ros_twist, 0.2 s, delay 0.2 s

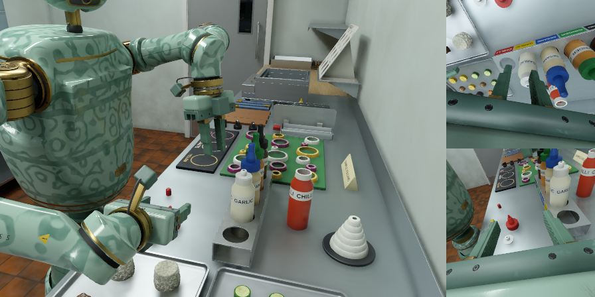R 418 -280 1039, 0 95 -30, 100 0 -1, 72. L 466 -110 1097, 16 -10 -98, 51 86 -1, 30. Base. Camera 649 -768 1387, -22 89 -39, 97 25 2

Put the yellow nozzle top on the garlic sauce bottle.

right_twist: {linear: {x: 0.000, y: 0.000, z: 0.000}, angular: {x: 0.00, y: 0.00, z: 0.00}}
right_gripper: {position: 0.072}
left_twist: {linear: {x: 0.000, y: 0.000, z: 0.000}, angular: {x: 0.00, y: 0.00, z: 0.00}}
left_gripper: {position: 0.030}
cmd_vel: {linear: {x: 0.003, y: 0.158}, angular: {z: -0.01}}
